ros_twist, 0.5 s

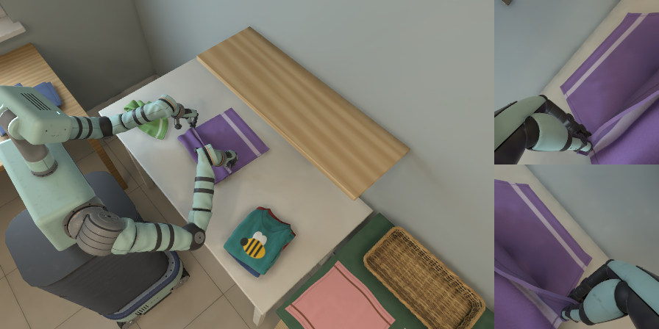R 582 -141 60, 0 0 -100, 100 -1 0, 0, tips 12 32 106, 17 45 106, 3 44 106. L 582 122 62, -5 0 -100, -100 1 5, 0, tips 14 -34 106, 20 -43 106, 4 -42 106. Base. Camera 170 -743 1276, 33 39 -86, 77 -64 0

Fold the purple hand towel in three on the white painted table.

right_twist: {linear: {x: -0.008, y: 0.000, z: 0.037}, angular: {x: 0.01, y: 0.01, z: 0.00}}
right_gripper: {position: 0.000}
right_thumb: {thumb_x: 0.000, thumb_y: 0.000, thumb_z: 0.000}
right_index: {index_x: 0.000, index_y: 0.000, index_z: 0.000}
right_middle: {middle_x: 0.000, middle_y: 0.000, middle_z: 0.000}
left_twist: {linear: {x: -0.009, y: 0.001, z: 0.036}, angular: {x: -0.01, y: -0.04, z: 0.02}}
left_gripper: {position: 0.000}
left_thumb: {thumb_x: 0.000, thumb_y: 0.000, thumb_z: 0.000}
left_index: {index_x: 0.000, index_y: 0.000, index_z: 0.000}
left_middle: {middle_x: 0.000, middle_y: 0.000, middle_z: 0.000}
cmd_vel: {linear: {x: 0.000, y: 0.000}, angular: {z: 0.000}}
